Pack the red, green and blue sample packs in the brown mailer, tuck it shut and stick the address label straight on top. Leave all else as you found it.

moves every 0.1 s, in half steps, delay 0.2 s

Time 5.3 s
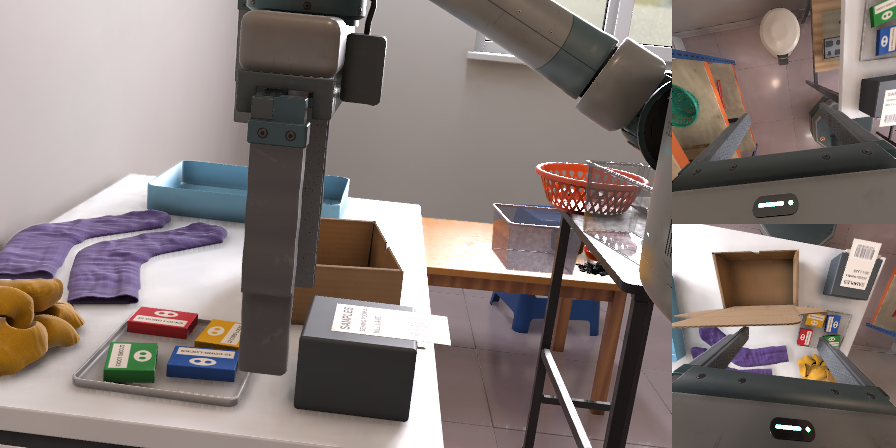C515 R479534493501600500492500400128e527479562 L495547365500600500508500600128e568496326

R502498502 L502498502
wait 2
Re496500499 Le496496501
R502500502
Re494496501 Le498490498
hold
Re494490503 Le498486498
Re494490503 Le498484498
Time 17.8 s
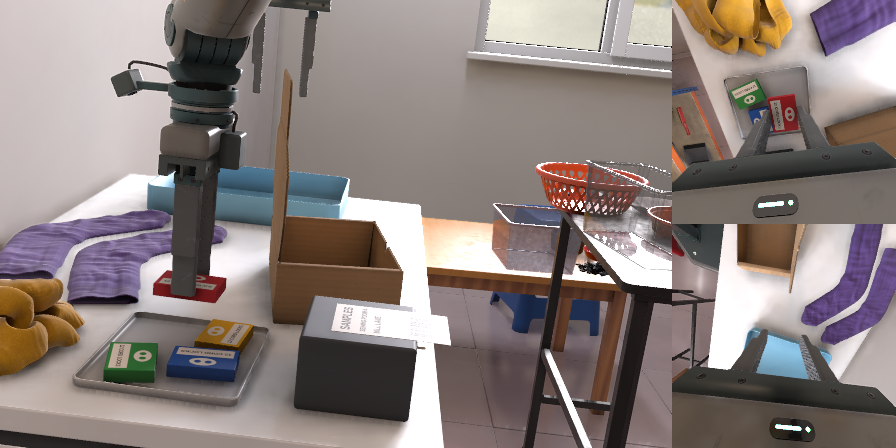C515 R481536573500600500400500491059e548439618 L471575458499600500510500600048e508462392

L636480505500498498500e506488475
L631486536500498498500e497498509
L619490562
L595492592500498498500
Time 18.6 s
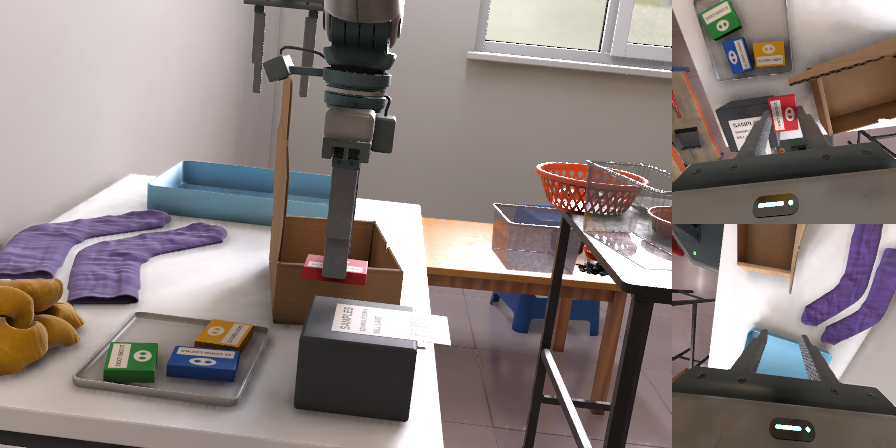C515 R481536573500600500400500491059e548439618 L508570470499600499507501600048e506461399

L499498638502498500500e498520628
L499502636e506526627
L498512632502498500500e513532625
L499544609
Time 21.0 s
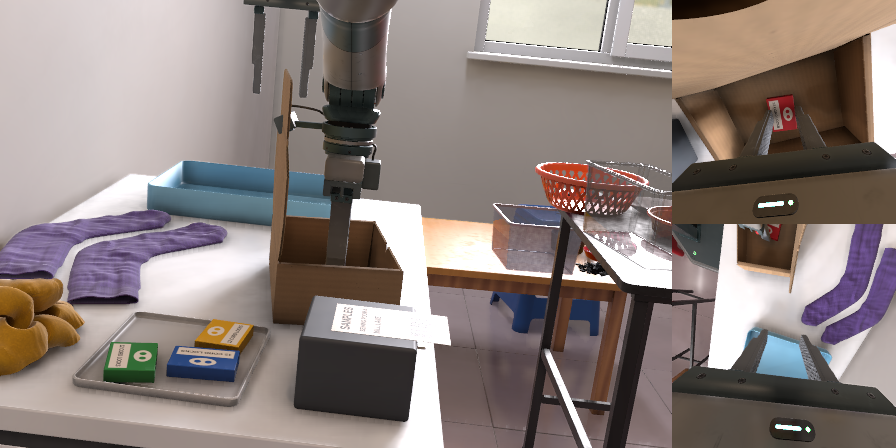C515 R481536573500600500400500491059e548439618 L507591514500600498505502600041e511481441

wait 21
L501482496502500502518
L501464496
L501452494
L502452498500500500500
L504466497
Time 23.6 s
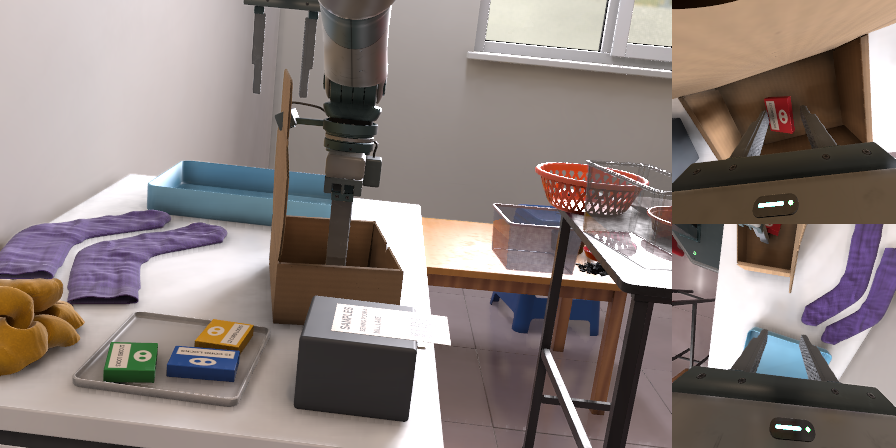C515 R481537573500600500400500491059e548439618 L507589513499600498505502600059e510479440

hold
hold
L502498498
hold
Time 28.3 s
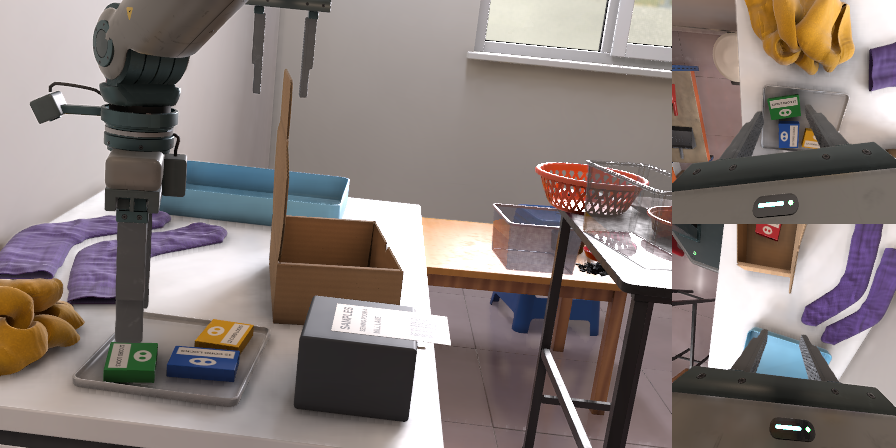C515 R481536573500600500400500491059e548439618 L456582443500600501484499599078e509469392

L504514499
L504530501
L504542501
L502542500
L502538500
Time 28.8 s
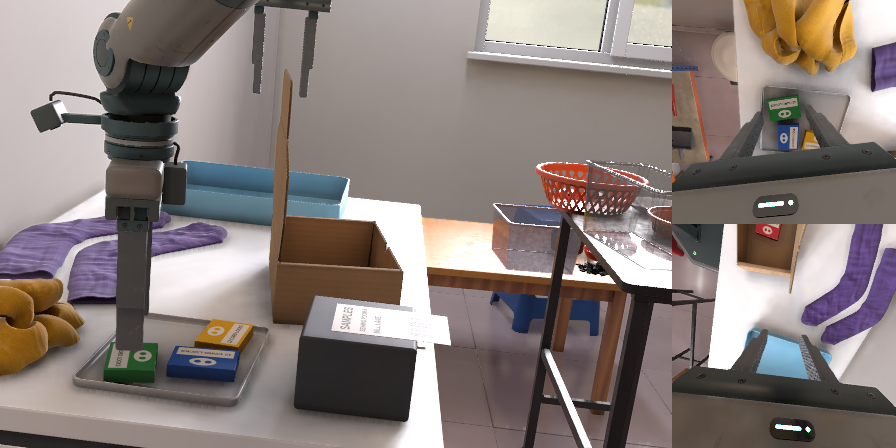C515 R481536573500600500400500491059e548439618 L456586443500600501484499599078e509472393

L502532500
L504520499
L502508498
hold
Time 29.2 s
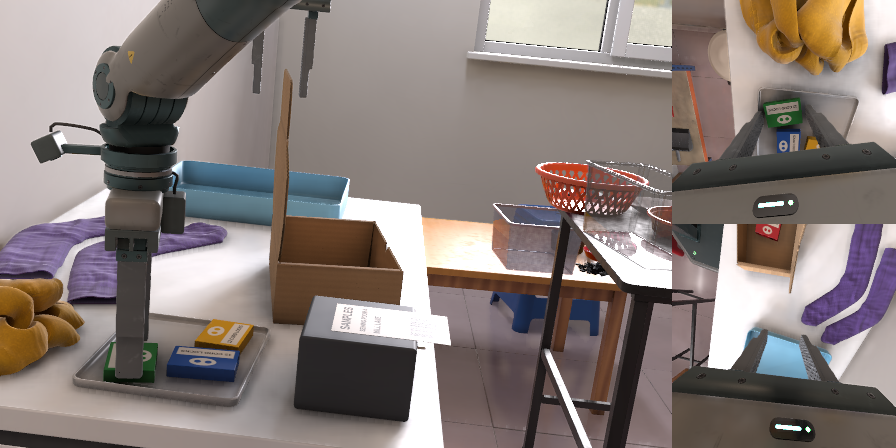C515 R481537573500600500400500491059e548439618 L456592443500600500484500599078e510477396

hold
hold
L502498500500500500497
L502498500500500500496
hold
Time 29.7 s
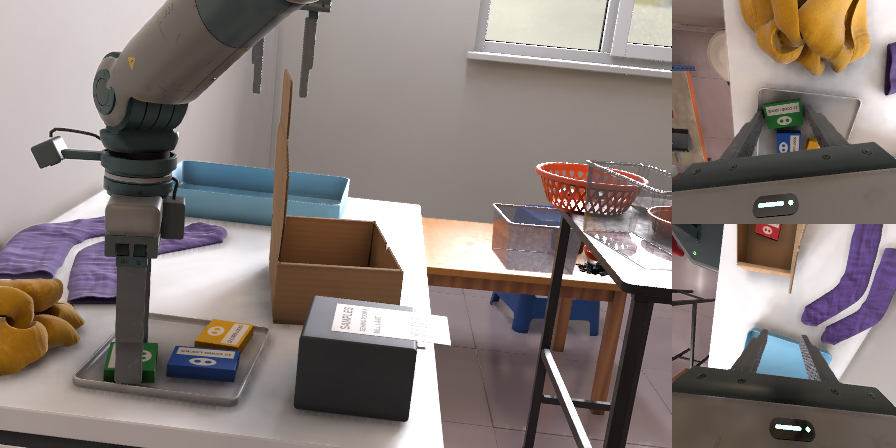C515 R481536573500600500400500491059e548439618 L456592443500600500484500599075e510477396

L504498497500500502497
hold
L504498497500500500497
hold
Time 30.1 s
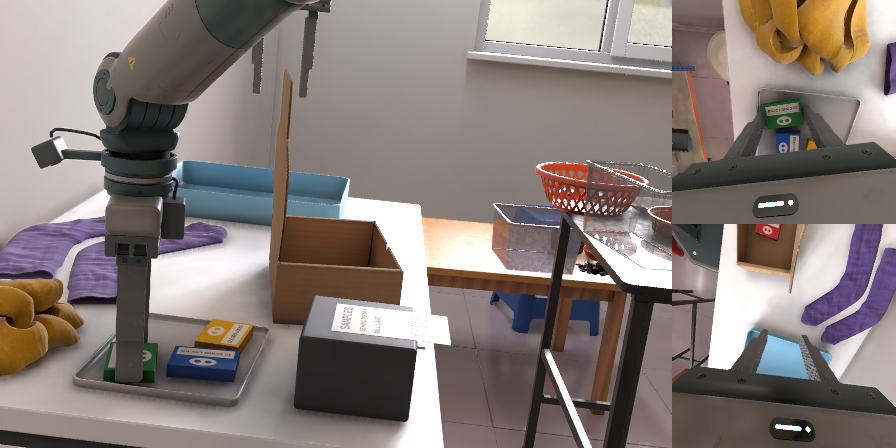C515 R481537573500600500400500491059e548439618 L456592443499600500484499599071e510477395

L502498500500500500497
hold
hold
hold
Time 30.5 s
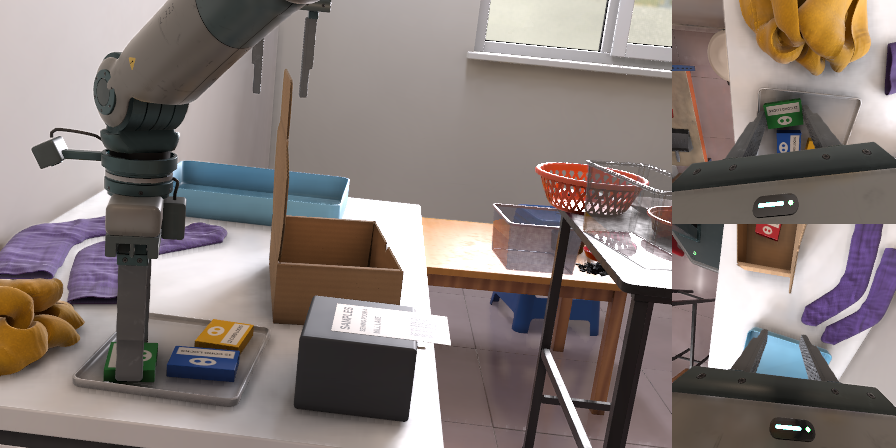C515 R481536573500600500400500491059e548439618 L456592443500600500484500599066e510477396

hold
L504468497e493478497
L510438496e491454481
L535412489
L566410480
L598422481
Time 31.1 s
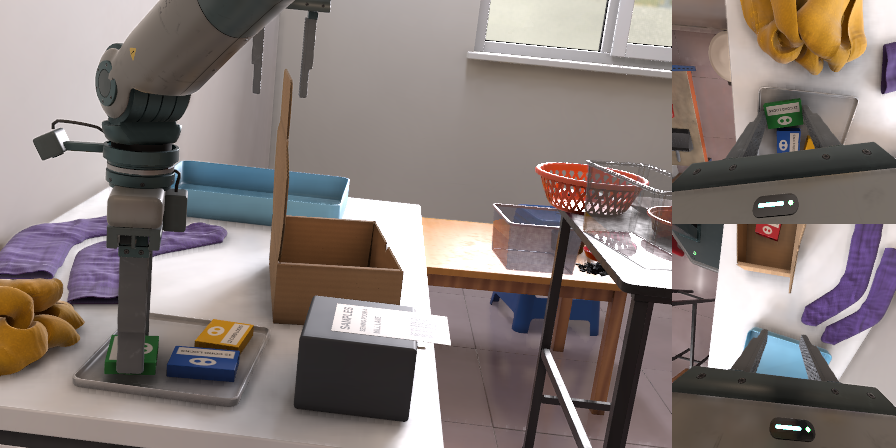C515 R481537573500600500400500491059e548439618 L456588443499600500484500599066e510474394

L618438490e512444433
L629456510e509460456
L631468532e503474481
L629480551e497490505
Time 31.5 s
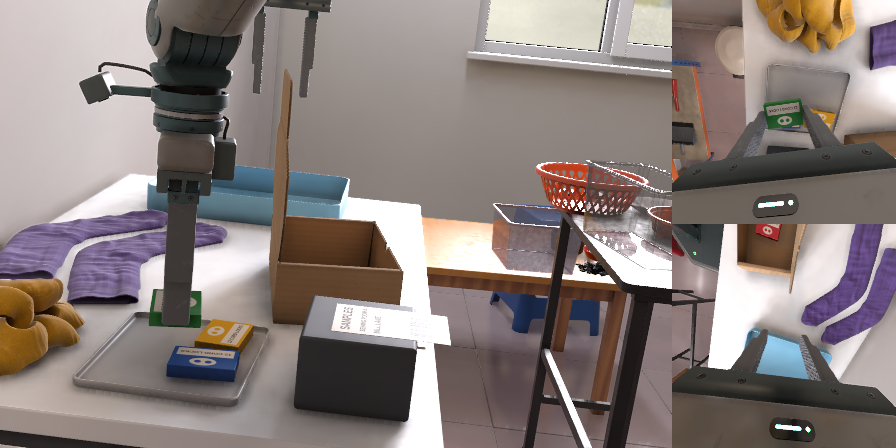C515 R481536573500600500400500491059e548439618 L472574441499600500484499599066e512459379

L626486565e490498526
L618490579
L605492591
L589494606
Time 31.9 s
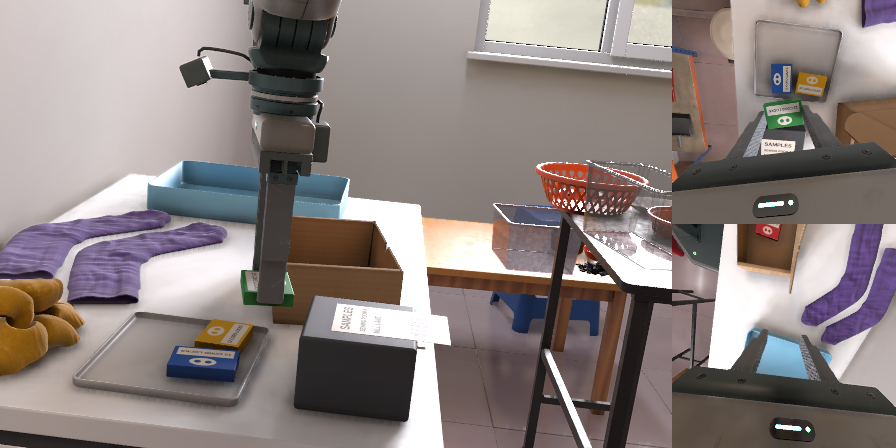C515 R481537573500600500400500491059e548439618 L493571450499600500484499599066e511458381

L571494617e476524603
L546494626e476518619
L527496633e481518624
L511496636e488520629
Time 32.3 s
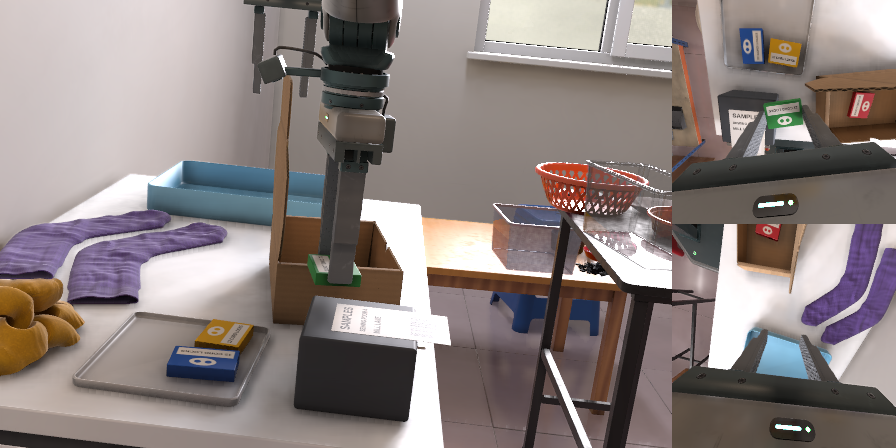C515 R481536573500600500400500491059e548439618 L507570468499600500484500599066e506461396

L505498637e494518630
L501498637
L501504635
L500528619
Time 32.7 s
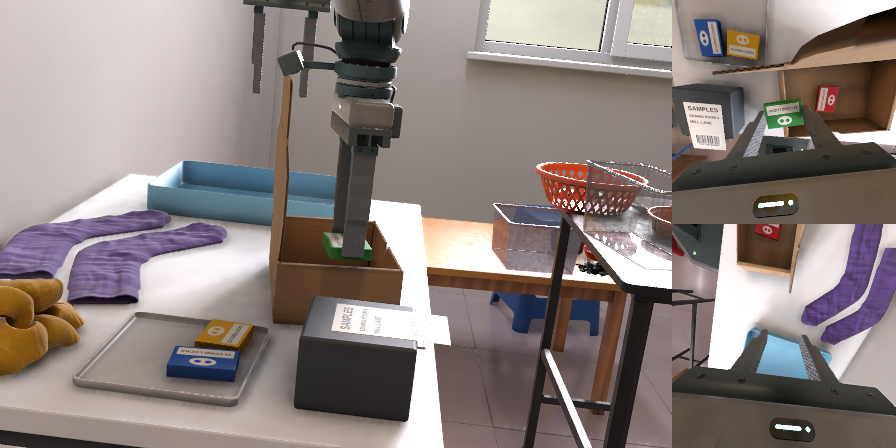C515 R481537573500600500400500491059e548439618 L509569491500600500484500599066e504464419

L501560597
L501584561e527566571
L500590528e525564545
L499576504
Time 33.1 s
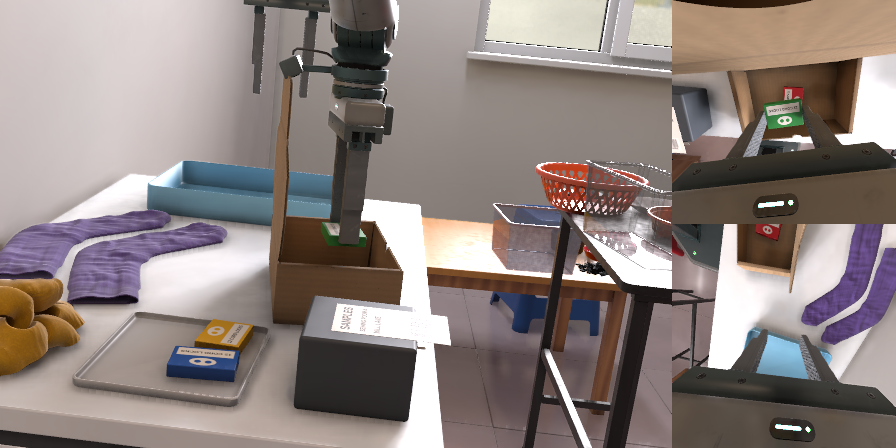C515 R481537574500600500400500491059e548439618 L508575512500600500484500599066e508472436

L499556496
L501530496
L502512498
hold
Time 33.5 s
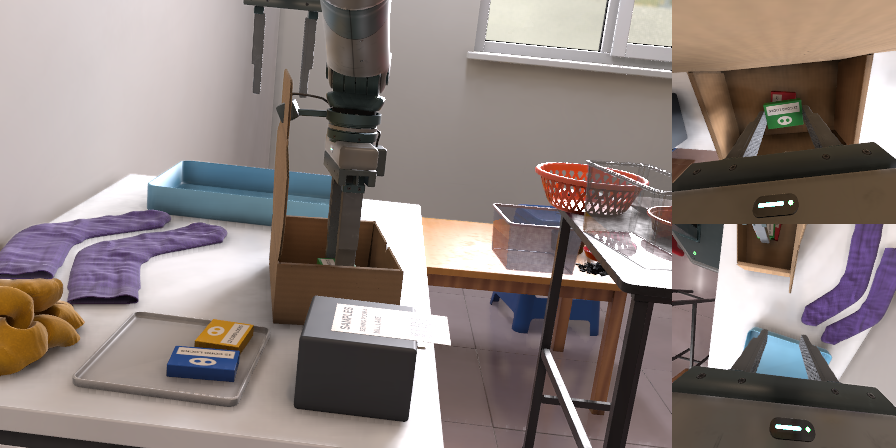C515 R481536573500600500400500491059e548439618 L508588514500600500484500599066e510480439

hold
L502498498
hold
hold
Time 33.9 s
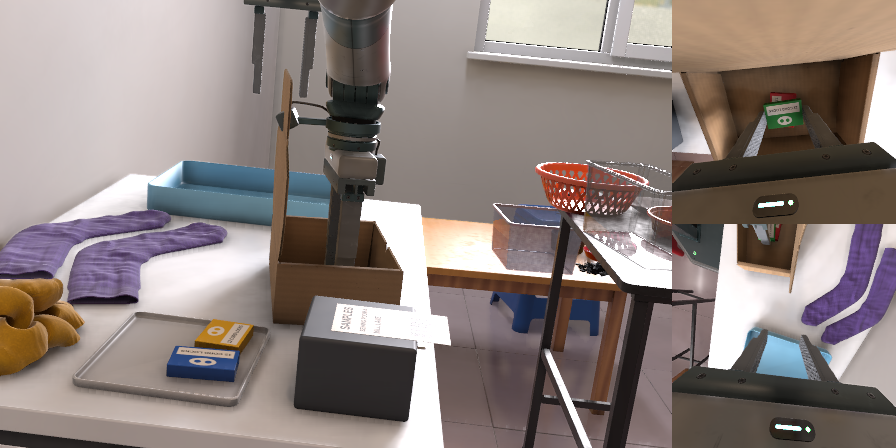C515 R481537573500600500400500491059e548439618 L508589514500600500484500599066e510480439

hold
L501498496
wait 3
L502498498500500500512
hold
hold
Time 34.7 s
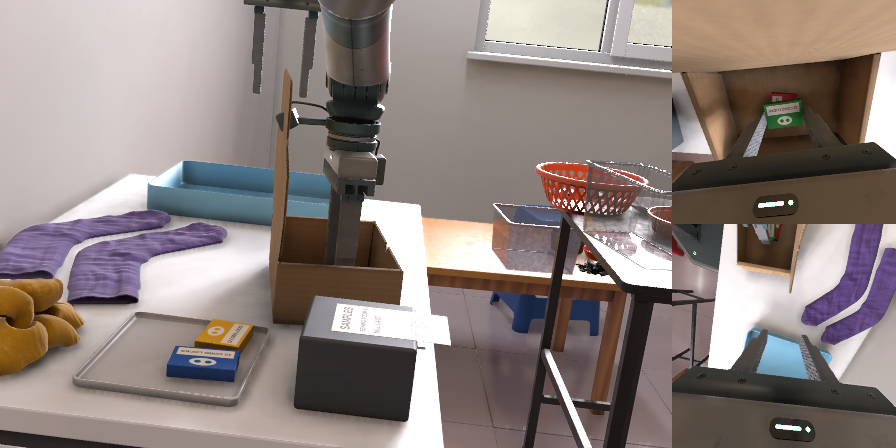C515 R481537573500600500400500491059e548439618 L508589513500600500484500599066e510480439

hold
L504494497
L504474497
L501450496
L501416494500502500500e481444485
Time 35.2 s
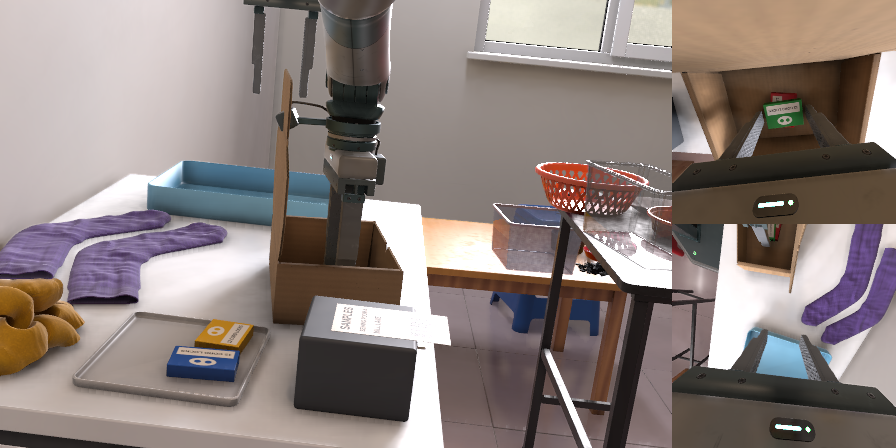C515 R481537573500600500400500491059e548439618 L508588513500600500484500599078e510479439

L502396486500506500500e476426477
L502406463500520500500
L502434437500532500500
L502466419500542500500
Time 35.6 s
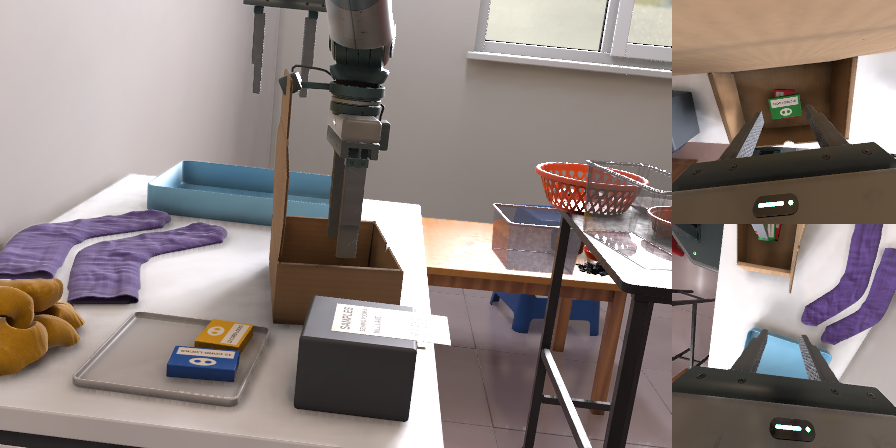C515 R481537573500600500400500491059e548439618 L508573511499600500488499599078e506468434

L500484411500546500500
L502496411500546498500
L501500413498548498500e495480430
L501500415498546500500e497480432
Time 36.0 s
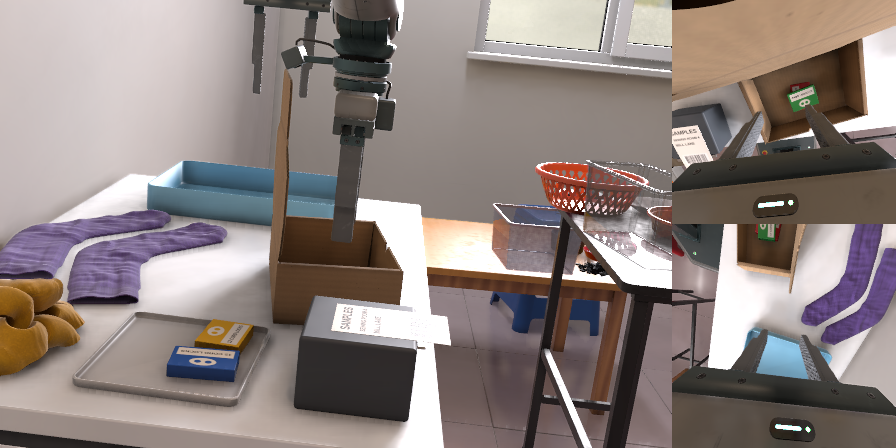C515 R481536573500600500400500491059e548439618 L508569497499600501514499599078e504463421

L501498415498548500500e498474438
L503498413500546500500
L499498413500548500500
L495500414500546500500
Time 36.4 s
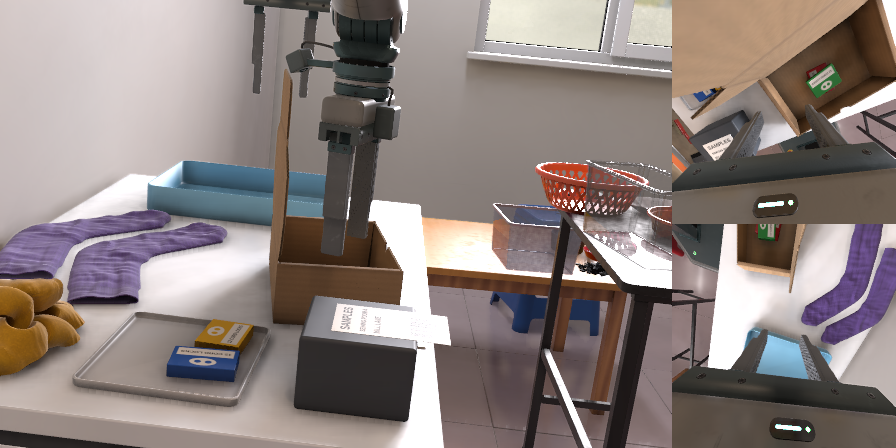C515 R481537573500600500400500491059e548439618 L508569483499600501541500591078e504459409

L489500419498546500500
L480500424498546500500
L469500432498546500500e507476452
L458500438498548500500e506480463
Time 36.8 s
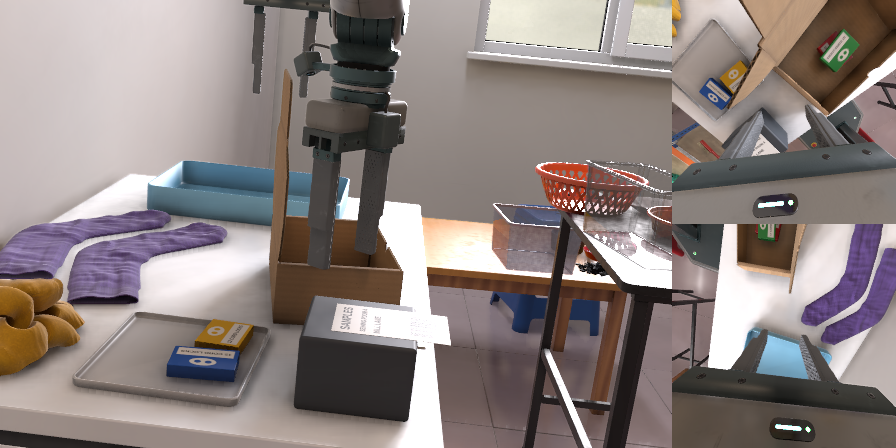C515 R481536573500600500400500491059e548439618 L506569470499600501564500577078e506456397

L447500445500548500500e506482471
L438500451500548500500e505484477
L432502454500546500500e508500470
L428502454500546500500e511520466
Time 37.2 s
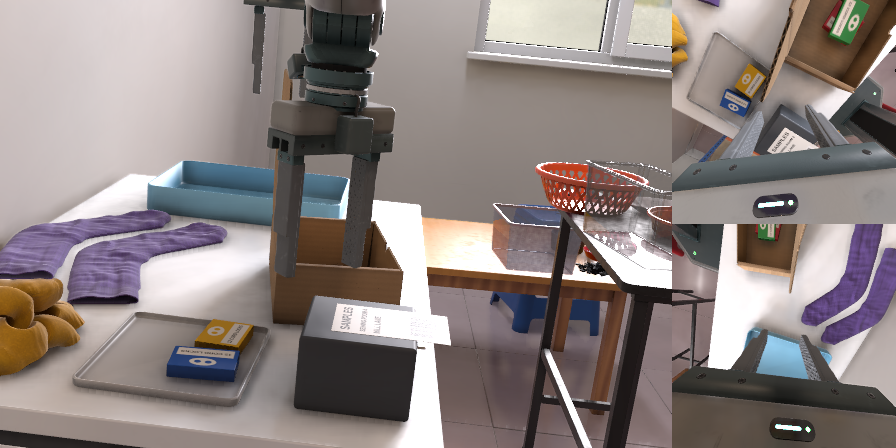C515 R481536573500600500400500491059e548439618 L500570461500600500581500559078e506453392

L428502454500546500500
L428502454500548500500
L428504456500548502500
L431514460500548502500
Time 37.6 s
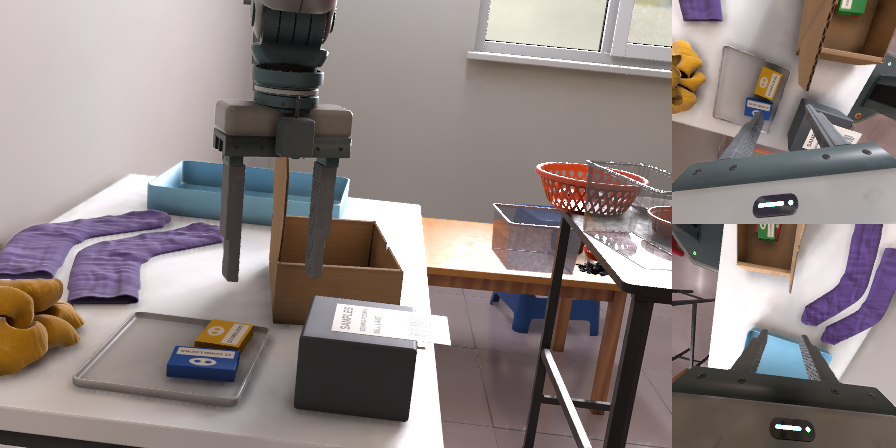C515 R481536573500600500400500491059e548439618 L486570452501600501595499532078e509454385

L438530463498544502500
L458550474498536502500
L477558483498524502500
L493544493500514502500
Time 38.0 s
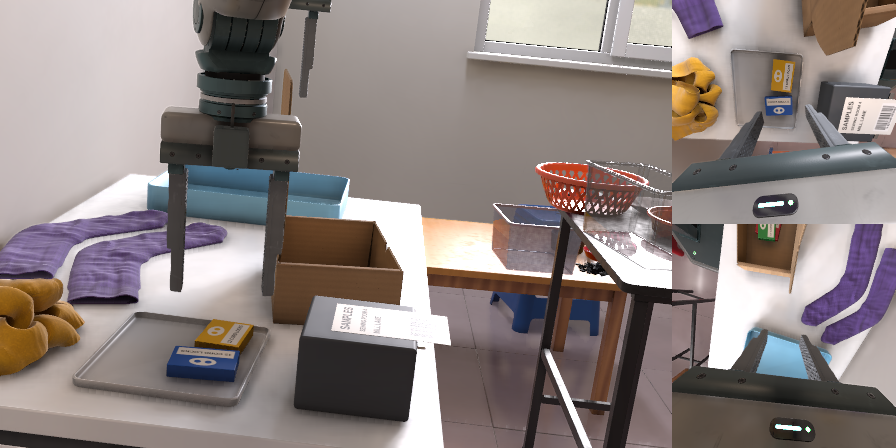C515 R481536573500600500400500491059e548439618 L475575446500600500600500506078e509458385

hold
hold
L504500499
hold
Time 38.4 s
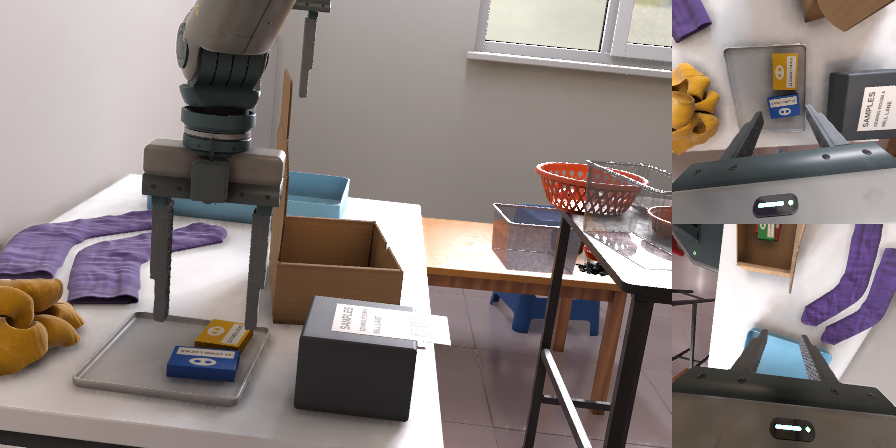C515 R481537573500600500400500491059e548439618 L474581445500600500600500500078e509462386

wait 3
L502498500
hold
hold
L502516500e498512512
L502534502e499524518
